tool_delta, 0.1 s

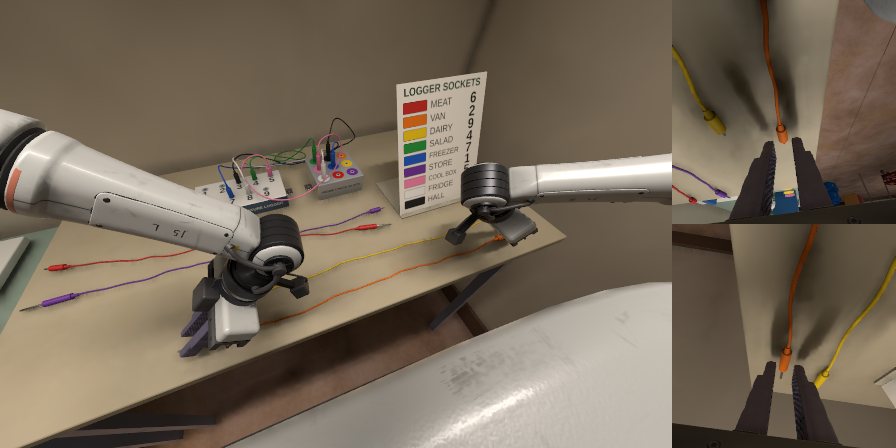R 399 419 337, 66 71 24, -35 0 94, 21. L -243 419 101, -65 71 -25, 35 -1 -94, 21. Base. Camera 1303, 0 76 65, 100 0 0

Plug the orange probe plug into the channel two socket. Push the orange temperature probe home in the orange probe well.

R513500511500499500500 L511500511501499500500 B500500500
